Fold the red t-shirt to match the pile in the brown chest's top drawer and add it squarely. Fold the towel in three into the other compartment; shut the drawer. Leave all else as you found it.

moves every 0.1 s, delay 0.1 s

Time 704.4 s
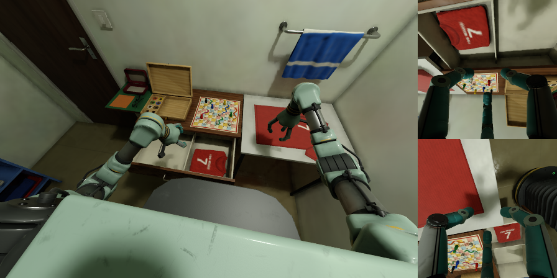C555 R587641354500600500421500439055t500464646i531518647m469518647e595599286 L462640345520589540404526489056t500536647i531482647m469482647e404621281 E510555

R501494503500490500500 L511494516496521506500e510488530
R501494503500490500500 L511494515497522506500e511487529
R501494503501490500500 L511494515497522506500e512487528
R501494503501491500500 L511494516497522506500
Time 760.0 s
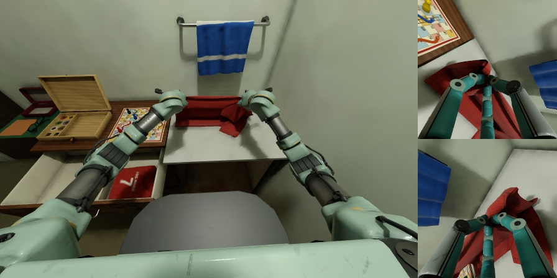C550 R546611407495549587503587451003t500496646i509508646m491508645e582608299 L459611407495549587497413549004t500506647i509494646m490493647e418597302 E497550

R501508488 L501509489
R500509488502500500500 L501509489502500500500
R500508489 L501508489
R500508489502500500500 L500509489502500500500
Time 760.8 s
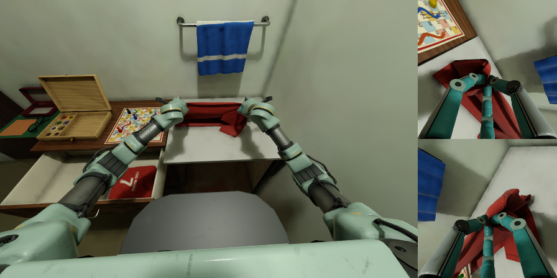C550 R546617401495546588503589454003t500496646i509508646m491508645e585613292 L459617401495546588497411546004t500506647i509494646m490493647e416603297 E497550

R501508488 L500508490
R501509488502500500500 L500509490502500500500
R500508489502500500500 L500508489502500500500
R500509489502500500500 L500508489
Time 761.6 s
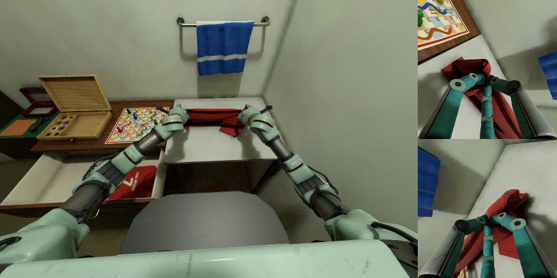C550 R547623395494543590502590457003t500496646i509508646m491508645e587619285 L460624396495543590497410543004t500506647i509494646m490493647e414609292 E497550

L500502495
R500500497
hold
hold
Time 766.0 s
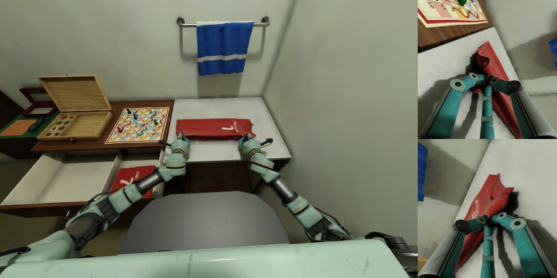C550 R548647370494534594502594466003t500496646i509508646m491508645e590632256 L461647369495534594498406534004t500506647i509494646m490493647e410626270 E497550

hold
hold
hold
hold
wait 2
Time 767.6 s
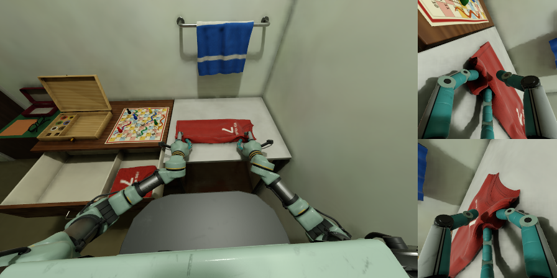C550 R549647369494534594502594466037t500473647i523513646m477513647e590632255 L461647368495534594498406534037t500526647i523487647m477487646e410626269 E497550

R500498498
hold
R500498498
hold
R500498499 L500498499
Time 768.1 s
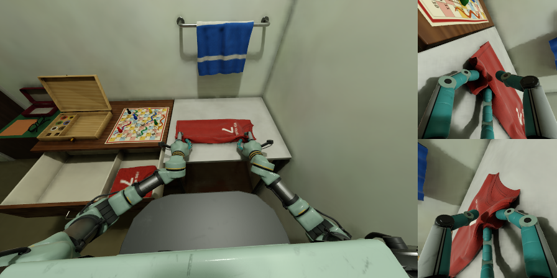C550 R549647369494534594502594466037t500474647i523513646m477513646e590632254 L461647368495534594498406534037t500526647i523487647m477487646e410626269 E497550

hold
hold
R500498499 L500498498
R500498498
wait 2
R500498499
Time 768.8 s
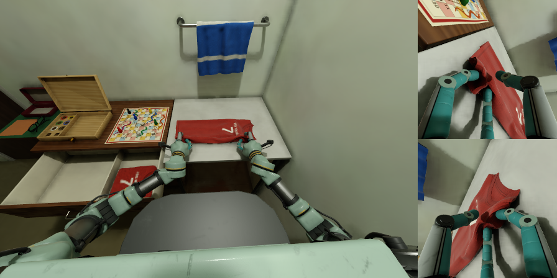C550 R549647368494534594502594466037t500474647i523513646m477513646e590632254 L461647368495534594498406534037t500526647i523487647m477487646e410626269 E497550

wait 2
R500497496 L500497496499500500500
R500496493499500500500 L500496493
R500495489 L500495490498499500500
R500494488498500500500 L500494488
R500495488 L500494488
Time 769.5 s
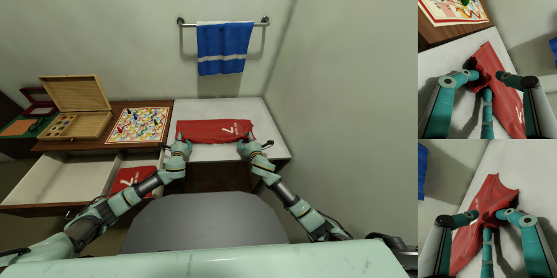C550 R549646367494535594502594465037t500474647i523513646m477513646e591632253 L461646366494535593498406535037t500526647i523487647m477487646e409627267 E497550

R500495488498500500500 L500494488498500500500
R500495488498500500500 L500495488
R500493488498500500500e501501495 L500494488498500499500
R500489490496500500500 L501490489496500499500
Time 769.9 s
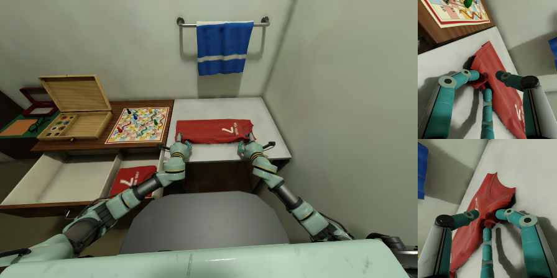C550 R549645363494537593502593463037t500474647i523513646m477513646e593632251 L462645363494537593498407537037t500526647i523487647m477487646e409627266 E497550

R500484492493500499500 L501484490493500499500
R500480494491500499500 L501480491491500499500
R499478494490500499500 L501478492490500500500
R499477494489500499500 L501478492489500500500
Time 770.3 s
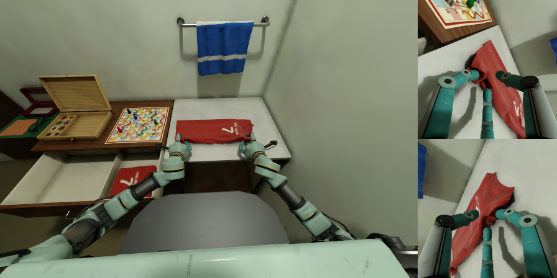C550 R549641361495543590502590457037t500474647i523513646m477513646e594631254 L462641360494543590497410543037t500526647i523487647m477487646e409627267 E497550

R499477494489500499500 L500477491489500500500
R500477495489500499500 L500477491489500499500
R500478495490500499500 L500478492490500499500
R500484496 L500483494
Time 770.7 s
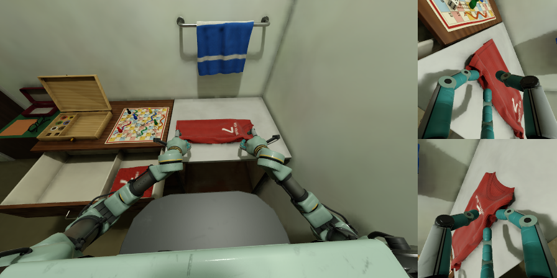C550 R549635359495553585503585447037t500474647i523513646m477513646e594629260 L462635357495553584497415553037t500526647i523487647m477487646e412627269 E497550

R499489497496499500500 L500489496496500500500
hold
R500497499499500500500
R500498499
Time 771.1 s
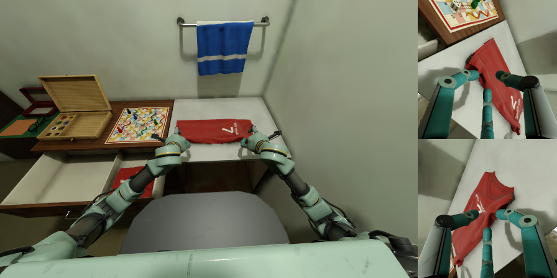C550 R549632358495557582504582443037t500474647i523513646m477513646e594628262 L462632356495557582496418557037t500526647i523487647m477487646e413627271 E497550

hold
hold
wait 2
R500496499 L500497499
R500490499e498492500 L500491499e499490501
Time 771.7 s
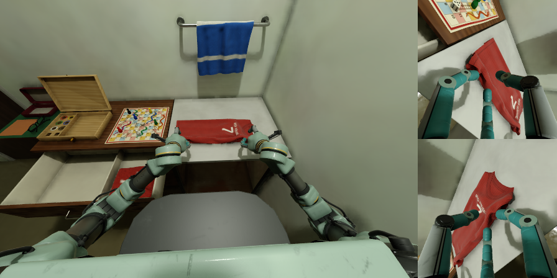C550 R549632358495557582503582443037t500474647i523513646m477513646e593628263 L462632356495557582496418557037t500526647i523487647m477487646e413627271 E497550

R500483499e498484500 L500483499e499483501
R499479499e498479500 L499478499e499477500
R499482499e499481500 L499481499e499480500
Re499488500 Le499488500
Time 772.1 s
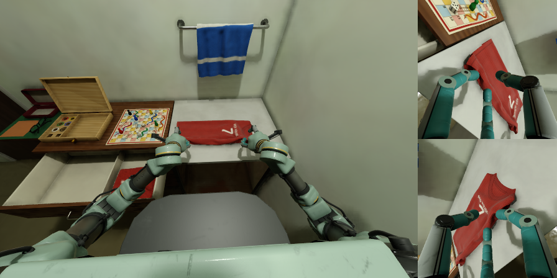C550 R549631358495557582503582443037t500474647i523513646m477513646e593628262 L462631356495557582496418557037t500526647i523487647m477487646e413626271 E497550

hold
L500498499
R500498499
hold
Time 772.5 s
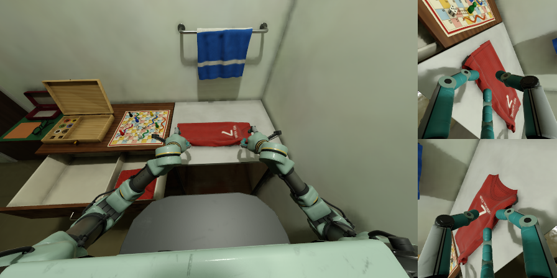C550 R549632358495557582503582443037t500474647i523513646m477513646e593629262 L462632356495558582496418557037t500526647i523487647m477487646e413627270 E497550

hold
Re506496504
Re517487509
Re527478515
Re532471519
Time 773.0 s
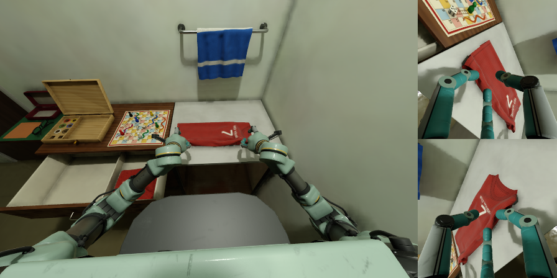C550 R549632358495557582503582443037t500474647i523513646m477513646e597626264 L462632356495558582496418557037t500526647i523487647m477487646e413627271 E497550

Re533467521
R500500499
hold
hold
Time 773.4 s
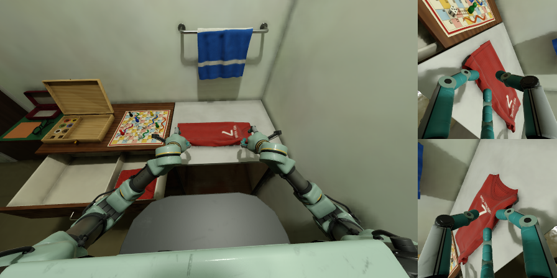C550 R549632358495557582504582443037t500474647i523513646m477513646e597626264 L462632356495557582496418557037t500526647i523487647m477487646e413627271 E497550

hold
R500499499
B500504500
B500515500
B500529501
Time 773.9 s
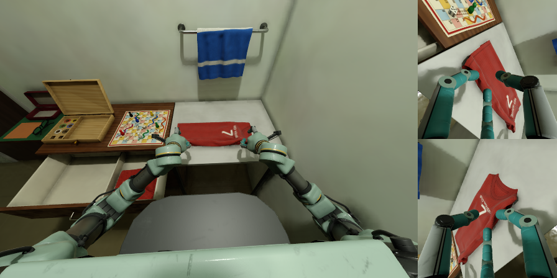C550 R548632358495557582503582443037t500474647i523513646m477513646e594626264 L461632356494557582497418557037t500526647i523487647m477487646e411627270 E497550

B500538501
B500536501
R497498499500500500500 B499523501
hold
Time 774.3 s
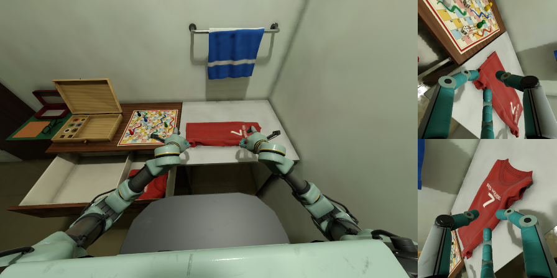C550 R550631358496557582504582443037t500474647i523513646m477513646e600626264 L463632356495558582496418557037t500526647i523487647m477487646e417627270 E497550

hold
hold
hold
hold
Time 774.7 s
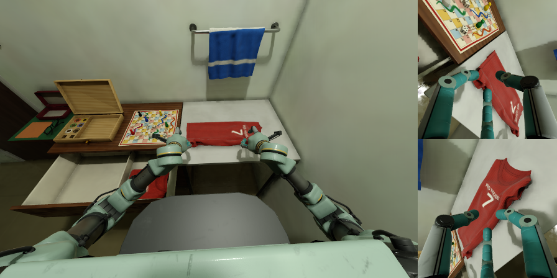C550 R548633358495558582503582443036t500474647i523513646m477513646e595626264 L461632356494557582497418557037t500526647i523487647m477487646e411627270 E497550

hold
hold
hold
hold
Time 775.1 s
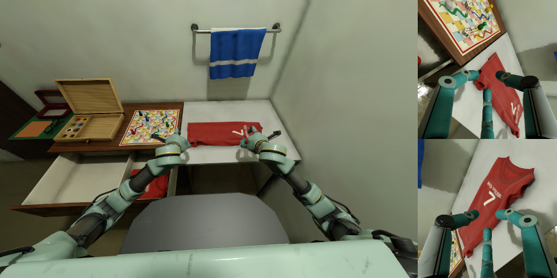C550 R549632358495557582503582443036t500474647i523513646m477513646e597626264 L462632356495557582496418557037t500526647i523487647m477487646e414627271 E497550

hold
hold
hold
R489500498498501501500t500494500i505502500m495502500 L501499503496500500500t500505500i504497500m496498500
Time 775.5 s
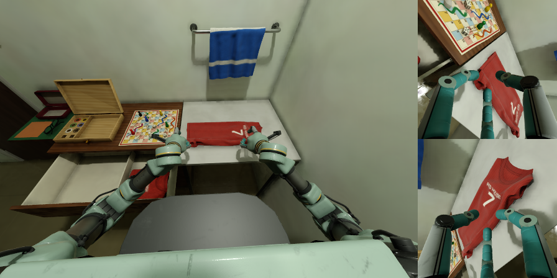C550 R548632358495557582503582443036t500474647i523513646m477513646e596626264 L462632356495558582496418557037t500526647i523487647m477487646e413627270 E497550

R479502497495503502500t500490500i508505500m492505500 L504499507492500499500t500510500i509495500m492495500
R470504497493504504500 L507499510489500499500
R467505497492504504500 L507499512488500499500i505497500
R466505496491504504500m498501500 L507499512487500499500
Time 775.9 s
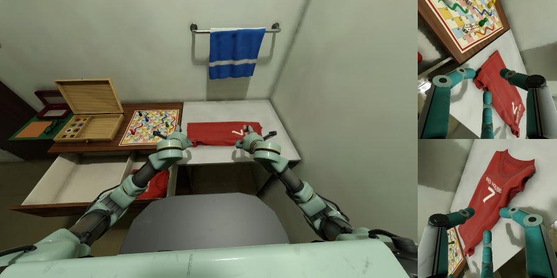C550 R541634358496562578499578438054t500464647i530518646m470518647e588629267 L464632358495565576496424565055t500535647i531482647m470482646e417626275 E497550

R466505496491504504500 L507499512487500499500
R466505495491504504500 L508499511487501499500
R466504496491505504500e452509511 L508499511487501499500
R466505496491505504500e451508510 L508500512487501499500
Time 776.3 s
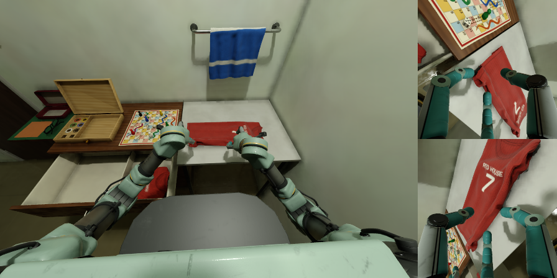C550 R531636356496569572493572431055t500464647i531518646m469518647e575632271 L466633362496575566495434575056t500536647i531482647m469482646e424623281 E497550

R467504496492505504500 L508499511488500499500
R475503497494503503500 L506499508491500500500
hold
hold
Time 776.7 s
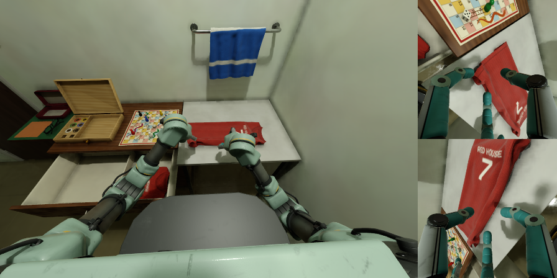C550 R523638355496574567487566426056t500464647i531518646m469518647e564634273 L468633365497582558495442581056t500536647i531482647m469482646e429620286 E497550

hold
hold
hold
Re513494509
Re526487516
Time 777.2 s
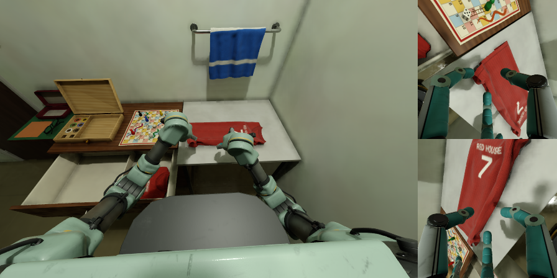C550 R523638356496574567487566426056t500464647i531518646m469518647e563633273 L468633365497582557495443582056t500536647i531482647m469482646e429620287 E497550

Re537480523
Re541475527
Re540471528
Re538468529
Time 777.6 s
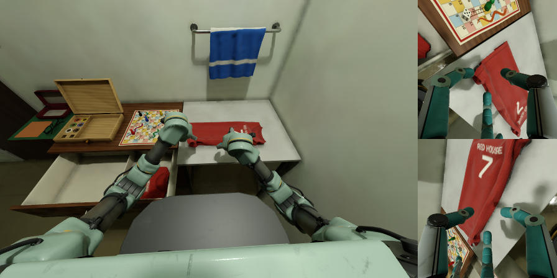C550 R522637356497574567487566426056t500464647i531518646m469518647e575627280 L468633365497582557495443582056t500536647i531482647m469482646e429620286 E497550

Re535465529
Re532463530
Re529462529
Re526460529
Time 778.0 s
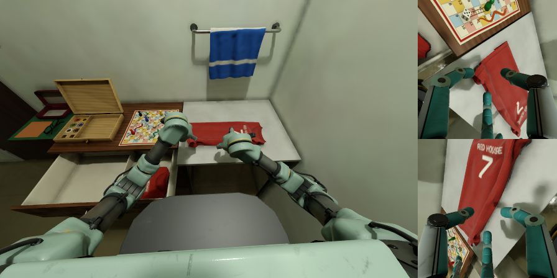C550 R522638356497574567487566426056t500464647i531518646m469518647e585617289 L468633365497582557495442582056t500536647i531482647m469482646e429620286 E497550

Re522459528
Re519458528
R500499496497502501500e512465524 L502499499498500499500
R499499490494506503500e503477517 L505500499495500499500
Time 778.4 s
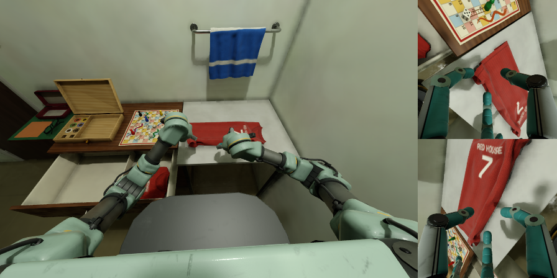C550 R522638355496574567487566426056t500464647i531518646m469518647e591605297 L468633365497582557495443582056t500536647i531482647m469482646e429620286 E497550

R499499485490509504500 L509500500493500499500
R498499482488512505500 L512500499491500499500
R497499481487513505500 L513501499490500500500
R497499481487513506500 L513501499490500500500
